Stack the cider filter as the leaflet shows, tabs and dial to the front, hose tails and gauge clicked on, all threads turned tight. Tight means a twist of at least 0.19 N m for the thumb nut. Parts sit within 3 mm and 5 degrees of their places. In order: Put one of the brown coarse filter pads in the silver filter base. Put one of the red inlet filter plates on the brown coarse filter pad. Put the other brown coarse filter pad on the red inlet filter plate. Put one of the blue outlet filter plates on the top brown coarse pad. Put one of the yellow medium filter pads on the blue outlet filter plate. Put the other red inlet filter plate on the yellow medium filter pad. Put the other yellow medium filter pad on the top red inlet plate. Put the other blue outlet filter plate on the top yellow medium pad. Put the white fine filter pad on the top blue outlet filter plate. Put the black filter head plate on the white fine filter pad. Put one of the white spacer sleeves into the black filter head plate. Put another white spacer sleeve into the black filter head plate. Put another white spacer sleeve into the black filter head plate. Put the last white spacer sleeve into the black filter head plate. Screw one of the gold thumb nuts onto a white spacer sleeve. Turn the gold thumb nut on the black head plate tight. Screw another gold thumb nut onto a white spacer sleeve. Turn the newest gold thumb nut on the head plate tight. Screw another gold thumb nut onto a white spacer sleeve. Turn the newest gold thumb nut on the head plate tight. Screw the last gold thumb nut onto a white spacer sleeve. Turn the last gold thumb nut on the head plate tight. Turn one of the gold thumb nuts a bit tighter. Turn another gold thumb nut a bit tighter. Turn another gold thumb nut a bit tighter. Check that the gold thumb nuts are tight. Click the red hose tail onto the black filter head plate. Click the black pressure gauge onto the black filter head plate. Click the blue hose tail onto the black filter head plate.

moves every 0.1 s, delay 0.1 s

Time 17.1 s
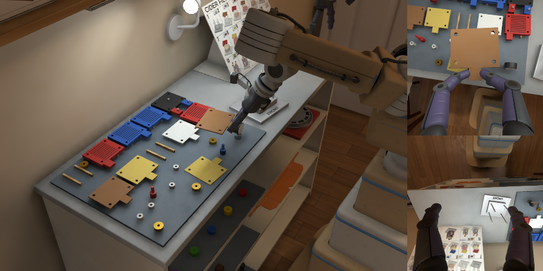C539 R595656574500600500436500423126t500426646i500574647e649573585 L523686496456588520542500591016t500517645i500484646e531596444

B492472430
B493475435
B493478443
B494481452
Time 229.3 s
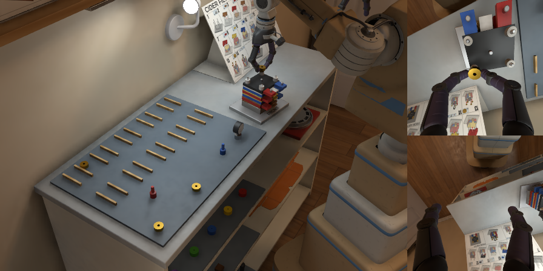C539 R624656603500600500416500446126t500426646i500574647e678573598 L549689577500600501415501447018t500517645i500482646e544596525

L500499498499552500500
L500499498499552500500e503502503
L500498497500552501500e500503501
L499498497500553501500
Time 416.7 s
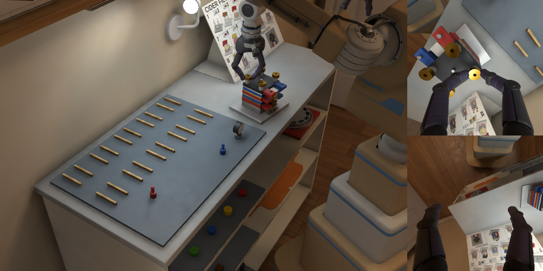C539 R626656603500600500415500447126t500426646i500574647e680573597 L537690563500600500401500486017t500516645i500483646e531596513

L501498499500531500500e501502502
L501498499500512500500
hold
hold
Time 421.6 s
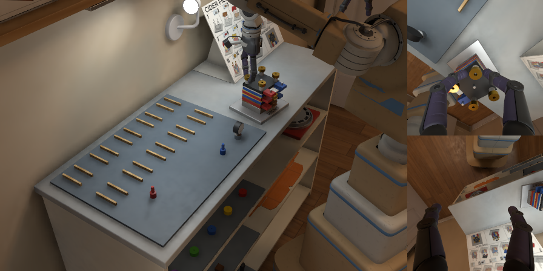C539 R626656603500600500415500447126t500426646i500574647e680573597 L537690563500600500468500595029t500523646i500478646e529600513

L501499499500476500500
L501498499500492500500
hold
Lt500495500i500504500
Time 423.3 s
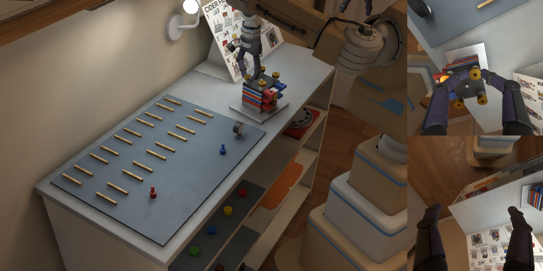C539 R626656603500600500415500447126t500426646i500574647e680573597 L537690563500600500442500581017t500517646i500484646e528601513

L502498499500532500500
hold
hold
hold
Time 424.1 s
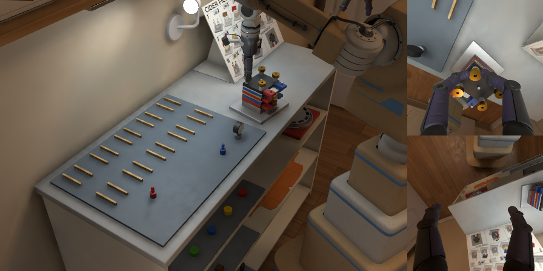C539 R626656603500600500415500447126t500426646i500574647e680573597 L536690563500600500508500600016t500517646i500484645e530598513

L506498498
hold
Lt500483493i500522490
Lt500494498i500508497
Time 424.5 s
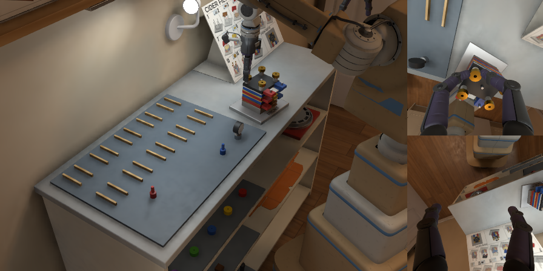C539 R626656603500600500415500447126t500426646i500574647e680573597 L536690563500600500519500598017t500517646i500484645e530597513

Lt500501500i500499500
Lt500503500i500497500
Lt500504500i500495500
Lt500505499i500494500
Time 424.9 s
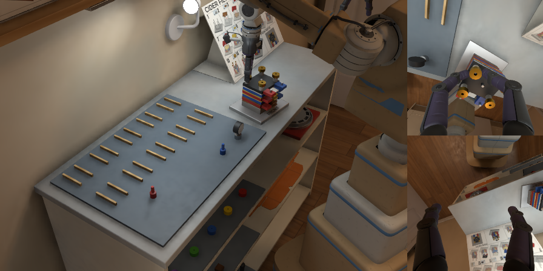C539 R626656603500600500415500447126t500426646i500574647e680573597 L537690563500600500520500598024t500521646i500481646e530597513

Lt500504500
Li500497501
Li500498501
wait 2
L501491499
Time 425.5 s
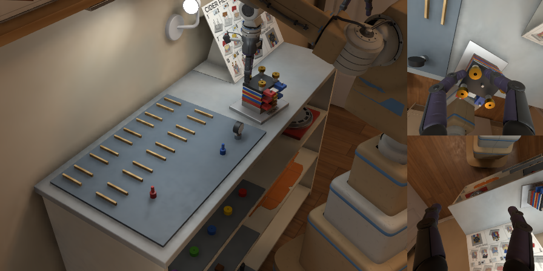C539 R626656603500600500415500447126t500426646i500574647e680573597 L537690563500600500520500598033t500525646i500476647e530597513

L501484499500497500500
L505484500500485500500
L509488500500471500500
L511493501500461500500
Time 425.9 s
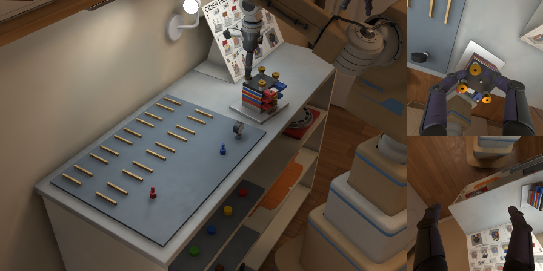C539 R626656603500600500415500447126t500426646i500574647e680573597 L537685563500600500510500599033t500525646i500475647e530595513

L512497501500456500500e503502505
L513499501500452500500e506497506
L513498501500453500500
L513498500500453500500e505500506
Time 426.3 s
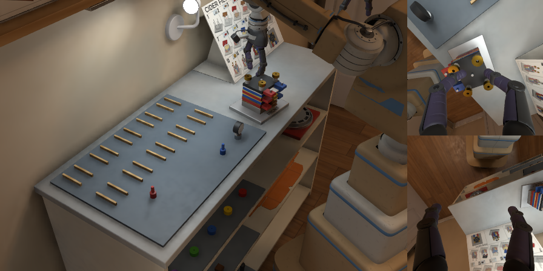C539 R626656603500600500415500447126t500426646i500574647e680573597 L542684564500600501448499586033t500525646i500475647e531595514

L513499500500452500500e505501507
L513499501500452500500e506500507
L513499501500452499500e506500507
L512498501500452499500e505501506
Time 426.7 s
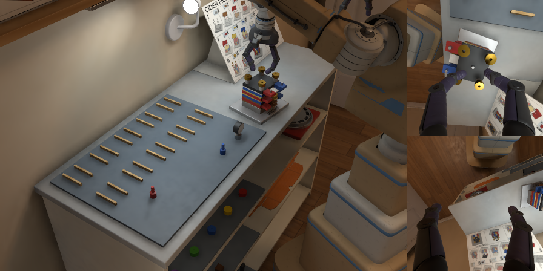C539 R626656603500600500415500447126t500426646i500574647e680573597 L548684565499600500403499522033t500525646i500475647e534595516

L512498500500452500500e506499506
L513499500500452500500e505501506
L513499501500453500500e506500507
L513499501500452500500e506501507
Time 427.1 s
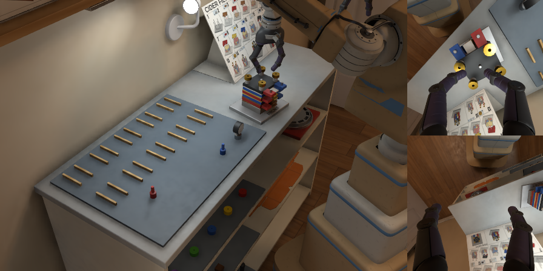C539 R626656603500600500415500447126t500426646i500574647e680573597 L553684565500600500412500453033t500525646i500475647e536594518

L512499501500453500500e506500506
L512499500500453500500e506500506
L511498500500456500500e504502505
L509498500501468499500e502504504
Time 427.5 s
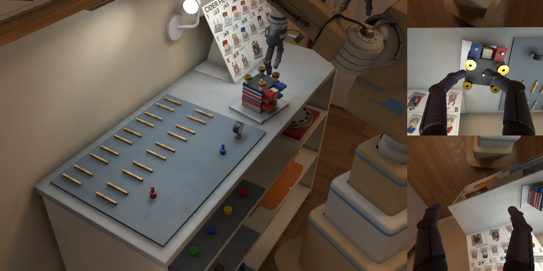C539 R626656603500600500415500447126t500426646i500574647e680573597 L557684566499600500456499410033t500525646i500475647e538594520

L506499500501479500500e503500503
L503499499500490500500
hold
hold
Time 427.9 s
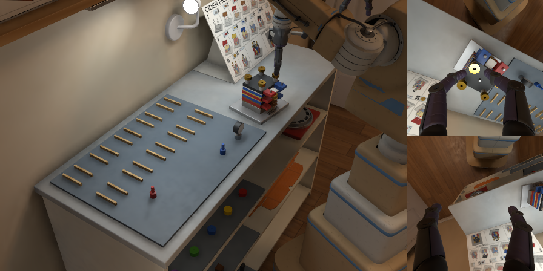C539 R626656603500600500415500447126t500426646i500574647e680573597 L560684566499600500489500401033t500525646i500475647e538594521

L500499499500500500500
L501500499
L501505500500502500500
L501511501500505500500
L501513500
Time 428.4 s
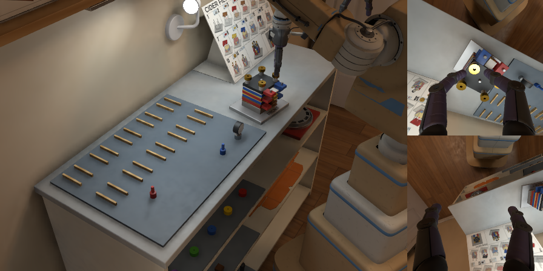C539 R626656603500600500415500447126t500426646i500574647e680573597 L560685566500600500488500401033t500525646i500475647e538595521

L501511499
L500506499
hold
hold
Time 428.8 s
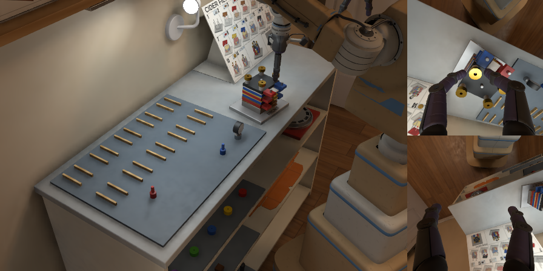C539 R626656603500600500415500447126t500426646i500574647e680573597 L560690567500600499485499401033t500525646i500475647e538598523

Lt500495500i500505500
hold
Lt500495500i500505500
Lt500495500i500505500
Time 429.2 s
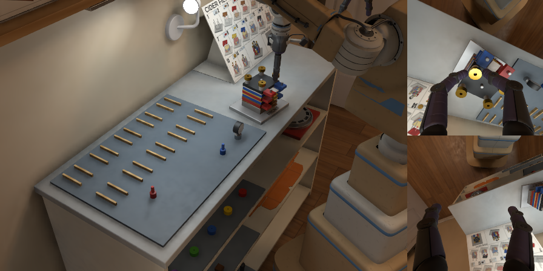C539 R626656603500600500415500447126t500426646i500574647e680573597 L560690567500600500485500401024t500521646i500480647e538598523

Lt500497500i500505500
Lt500499500i500501500
Lt500491496i500512495
Lt500483493i500524489
Lt500477490i500531484
Lt500479490
Lt500481491i500527487
Lt500479490i500530485
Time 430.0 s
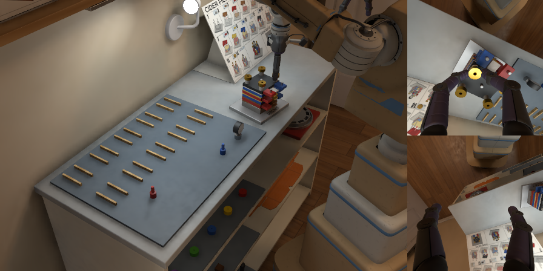C539 R626656603500600500415500447126t500426646i500574647e680573597 L559690567500600500485500401017t500517645i500483646e538598522

L503498499
L503498499500504500500t500480491
L503498499500522500500
L503498499500541500500
L503498498500549500500e506490501
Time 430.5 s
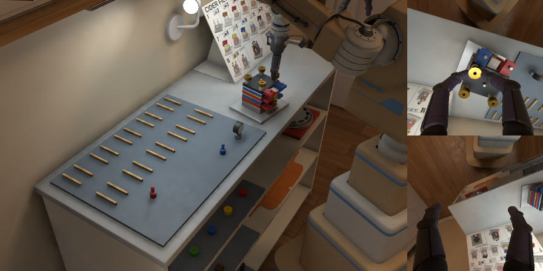C539 R626656603500600500415500447126t500426646i500574647e680573597 L559690567499600500463500407017t500517645i500483646e538598522

L503498498500551500500
L501498499500552500500t500482492i500527487
L501498499500551500500t500480491i500530485
L501498499500551500500e507491502
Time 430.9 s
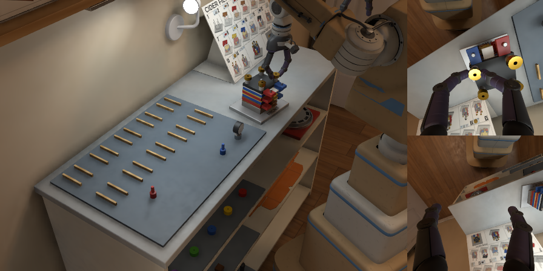C539 R626656603500600500415500447126t500426646i500574647e680573597 L560690567500600500409500458017t500517645i500483646e540594522

L501498499500548500500
L501498499500530500500
hold
hold
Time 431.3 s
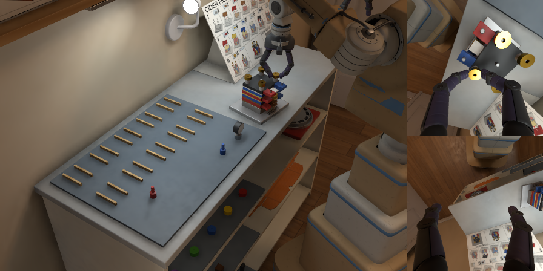C539 R626656603500600500415500447126t500426646i500574647e680573597 L560690567500600500401500511017t500517645i500483646e542591523

hold
L500498499500524500500e500503501
L500498499500543500500
L501498499500532501500
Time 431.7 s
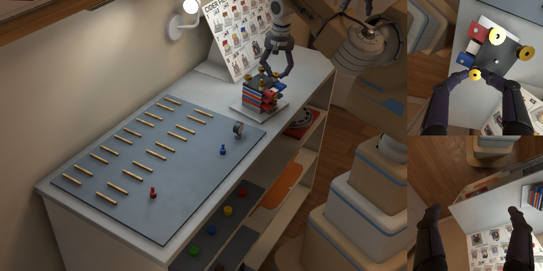C539 R626656603500600500415500447126t500426646i500574647e680573597 L560690567500600500409500541017t500517645i500483646e542591522

hold
hold
hold
L500498499500524500500e497504500
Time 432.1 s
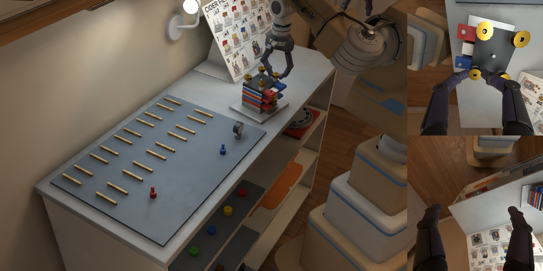C539 R626656603500600500415500447126t500426646i500574647e680573597 L560690567500600500413500550017t500517645i500483646e543590523

L500498499500543500500
L500498499500532500500
L501498499501512500500
hold
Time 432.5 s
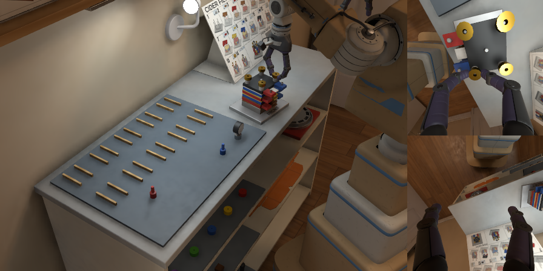C539 R626656603500600500415500447126t500426646i500574647e680573597 L560690567500600500440500580017t500517646i500483646e542590522

L500498499500501500500
hold
hold
L501498499500523500500e499504501
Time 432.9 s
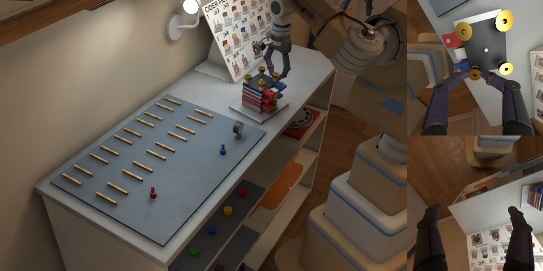C539 R626656603500600500415500447126t500426646i500574647e680573597 L560690567500600500441500580017t500517646i500483646e542590522

L501498499500543500500
L501498499500531500500e501502502
L501498499500513500500
hold
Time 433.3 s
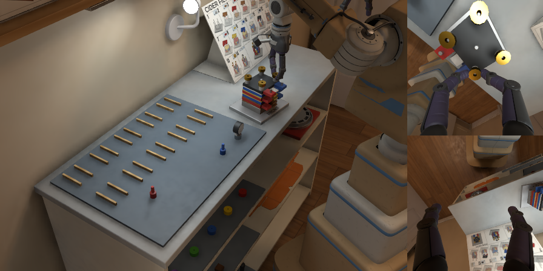C539 R626656603500600500415500447126t500426646i500574647e680573597 L560690567500600500477500597017t500517646i500483646e542591523

hold
L500498499501523501500e500502501
L500498499501543501500
L500498499500532500500
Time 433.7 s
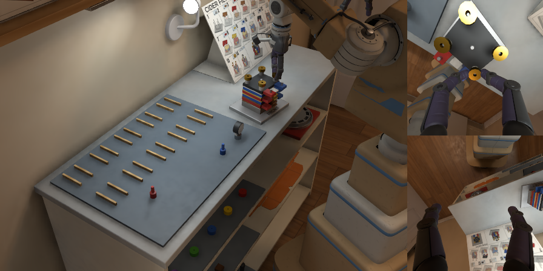C539 R626656603500600500415500447126t500426646i500574647e680573597 L560690567500600500500500600018t500517646i500483646e542591522

hold
hold
hold
L504498499500501500500t500489496i500515494
Lt500499500i500501500
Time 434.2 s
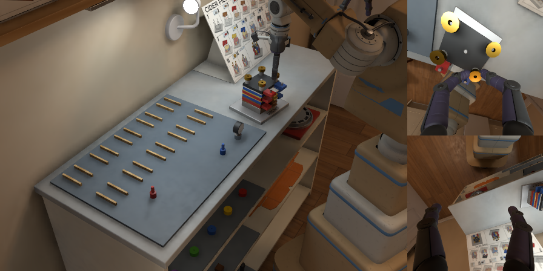C539 R626656603500600500415500447126t500426646i500574647e680573597 L559690567500600500519500598016t500517646i500484646e542590522

L504499499500498500500t500502500i500498500
L504499498500493499500t500504500i500496500
L504499498500481499500t500504499
L502499499500471500500
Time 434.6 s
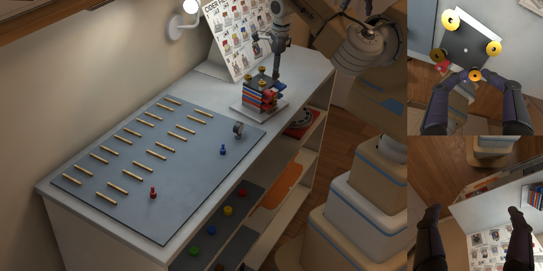C539 R626656603500600500415500447126t500426646i500574647e680573597 L560690567500600500515500599023t500520646i500481647e542591522

L500499500500479500500t500501500i500498500
L501499499500492500500t500501500
L501499498i500498500
Lt500496500i500505500
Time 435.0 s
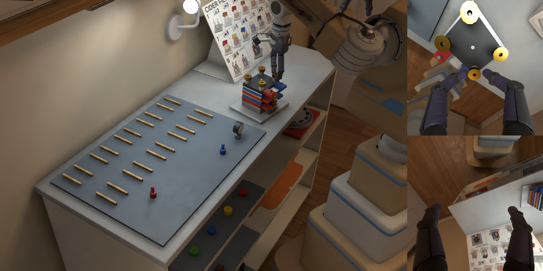C539 R626656603500600500415500447126t500426646i500574647e680573597 L560690567500600500487500599027t500523646i500478646e541592522

Li500505500
hold
Lt500496500i500501500
Lt500496499i500507498
Lt500489496i500519493
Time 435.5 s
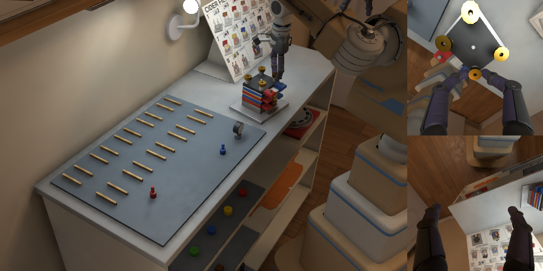C539 R626656603500600500415500447126t500426646i500574647e680573597 L560690567500600500487500599020t500518646i500482647e541592522

Lt500482492i500529486
Lt500480491i500530485
Lt500479490i500531484
Lt500479491
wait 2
L501498499500522500500
L501498499500542500500
L501498499500531500500
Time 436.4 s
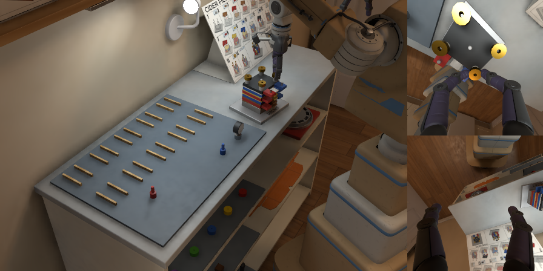C539 R626656603500600500415500447126t500426646i500574647e680573597 L560690567500600500518500598018t500518646i500483646e542591523

hold
hold
L500498499501501500500
hold
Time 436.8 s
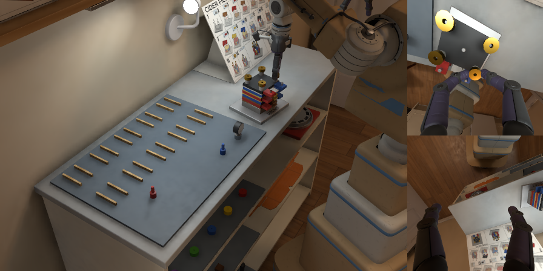C539 R626656603500600500415500447126t500426646i500574647e680573597 L560690567500600500527500596018t500518646i500483646e542591523

hold
L501498500500524500500e501502502
L501498500500543500500
L501498499500533500500
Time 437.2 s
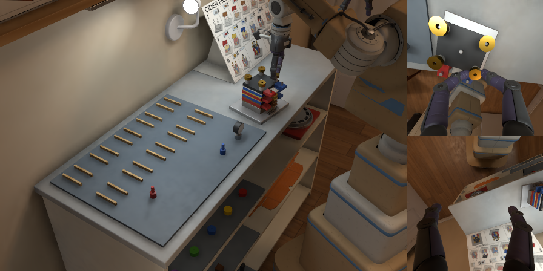C539 R626656603500600500415500447126t500426646i500574647e680573597 L560690567501600500548500588018t500518646i500483646e542591522

L500498499500512501500
hold
hold
L498498502501500500500t500490496i500516494
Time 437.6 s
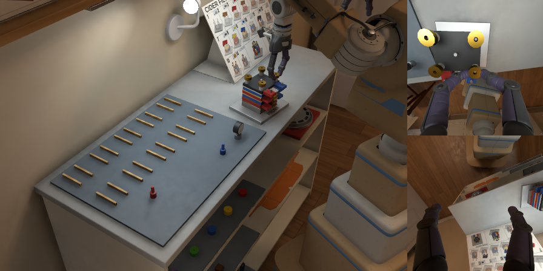C539 R626656603500600500415500447126t500426646i500574647e680573597 L561690566500600499564500577016t500517645i500484646e543590523

Lt500501500i500501500
L498498501501498500500t500502500i500498500
L498499501500493501500t500504500i500497500
L499499500500478500500t500504500i500497499
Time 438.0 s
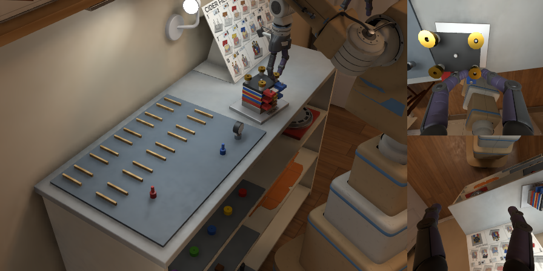C539 R626656603500600500415500447126t500426646i500574647e680573597 L560690567501600500562500578022t500519646i500480647e543590523

L501499499500462500500
L502499498500455500500t500501500
L501498498500454500500i500499500
L501499498500456500500t500501500
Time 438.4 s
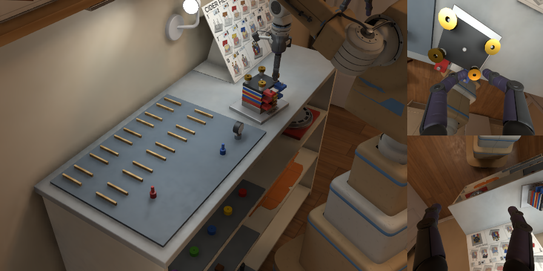C539 R626656603500600500415500447126t500426646i500574647e680573597 L560690567501600500512500599027t500522646i500478646e541593522

L500499499500455501500
L501499499500455500500
L501498499500457500500i500499500
L500499499500473500500
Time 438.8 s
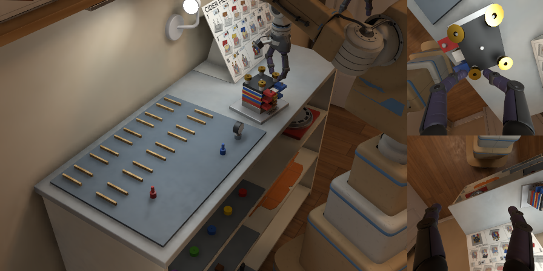C539 R626656603500600500415500447126t500426646i500574647e680573597 L560690567500600500447500585029t500523646i500478646e538597522

hold
L501499499
Lt500496500i500504500
hold
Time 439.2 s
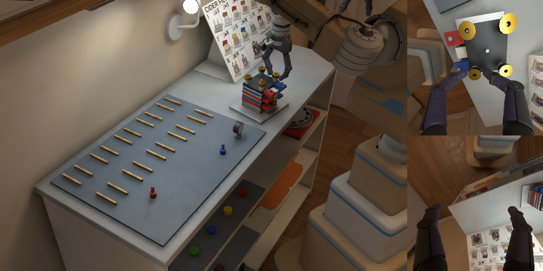C539 R626656603500600500415500447126t500426646i500574647e680573597 L560690567500600500435500576029t500523646i500477646e538598522

Lt500496500i500504500
Lt500496500i500504500
Lt500496500i500504500
Lt500499500i500501500
Lt500492497i500512495
Lt500485493i500524489
Lt500479490i500531484
Li500529486
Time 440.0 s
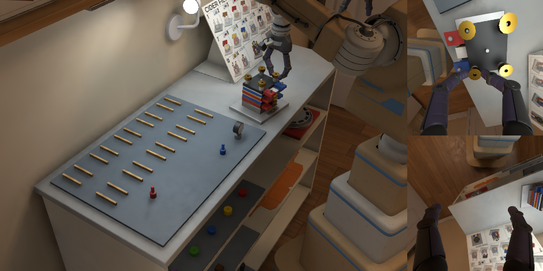C539 R626656603500600500415500447126t500426646i500574647e680573597 L560690567500600500435500576018t500517645i500483646e538598522

Li500530486
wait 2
L501498499500522500500
L501498499500541500500e506491502
L501498499500531500500
L501498499500511500500
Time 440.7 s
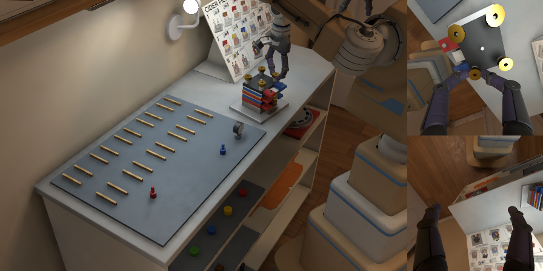C539 R626656603500600500415500447126t500426646i500574647e680573597 L560690567500600500462500592017t500517645i500483646e539596522

hold
hold
L501498499500523501500
L501498499500543501500
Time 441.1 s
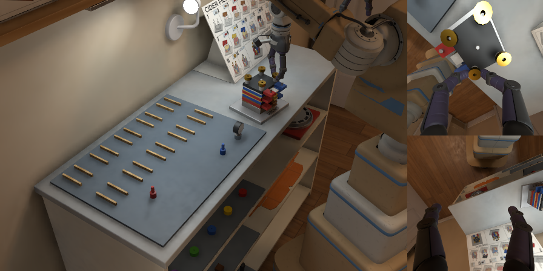C539 R626656603500600500415500447126t500426646i500574647e680573597 L560690567501600500470500595018t500517645i500483646e539595522

L501498499501532500500
L501498499501512500500
L498499499
L497499499500500500500
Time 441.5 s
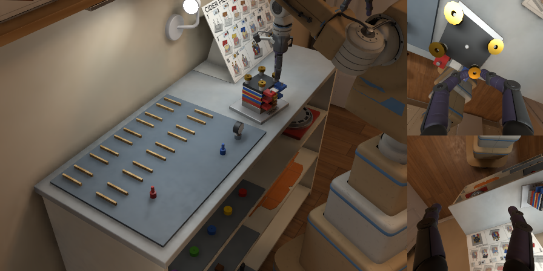C539 R626656603500600500415500447126t500426646i500574647e680573597 L561690567500600500511500599017t500516645i500483646e540594523

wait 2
Lt500485494i500523489
Lt500495498i500508497
L497499499500498501500t500501500i500499500
L497499499500493501500t500503500i500497500
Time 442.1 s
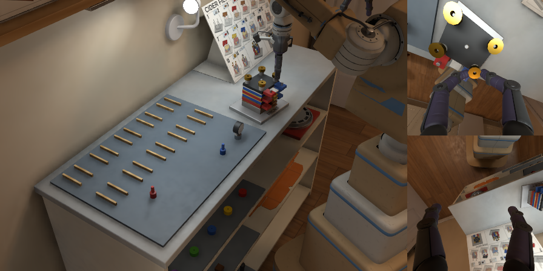C539 R626656603500600500415500447126t500426646i500574647e680573597 L561690567501600500512500599018t500517645i500482646e540594523

L498499499500481500500t500504500i500496500
L499499499501470500500
L500499498500466500500
L501498498500468500500t500501500
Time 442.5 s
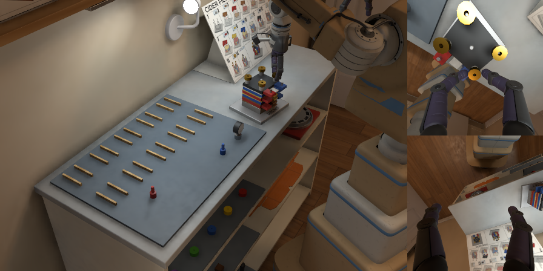C539 R626656603500600500415500447126t500426646i500574647e680573597 L560690567500600500486500599026t500521645i500478647e539595522

L501498499500479500500t500501500
L501499499t500502501
hold
Lt500496501i500505500
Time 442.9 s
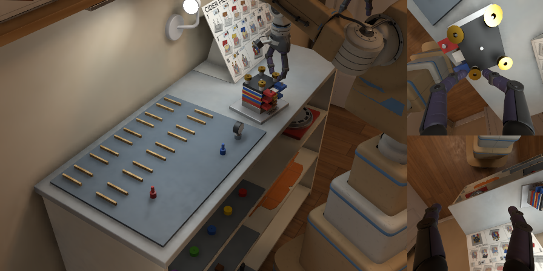C539 R626656603500600500415500447126t500426646i500574647e680573597 L560690567500600500456500590028t500522646i500478647e538597522

Lt500495500
Lt500494500i500505500
Lt500494500i500505500
Lt500495498i500507498
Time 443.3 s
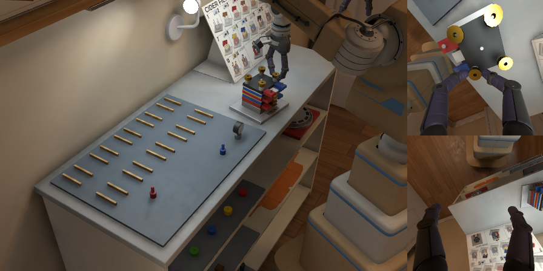C539 R626656603500600500415500447126t500426646i500574647e680573597 L560690567500600500456500590020t500518647i500481647e538597522

Lt500487494i500519492
Lt500480490i500529485
Lt500479490i500531484
Lt500478490i500531484
Lt500479490
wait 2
L501498499500522500500e505494502
L501498499500541500500
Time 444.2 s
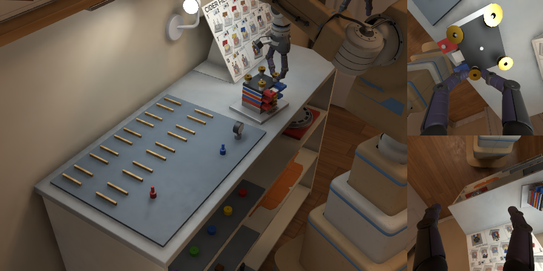C539 R626656603500600500415500447126t500426646i500574647e680573597 L560690567500600500456500590017t500517646i500483646e538597522

L501498499500531500500
L501498499
hold
L501498499501501501500
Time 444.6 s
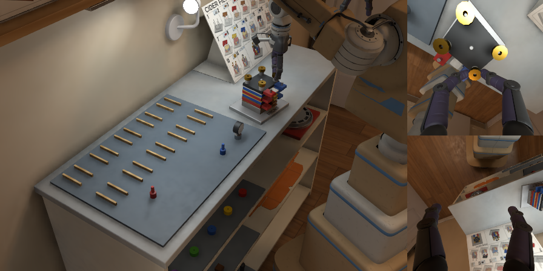C539 R626656603500600500415500447126t500426646i500574647e680573597 L560690567501600500494500600017t500517646i500483646e540594522

hold
L501498499500501500500
hold
hold
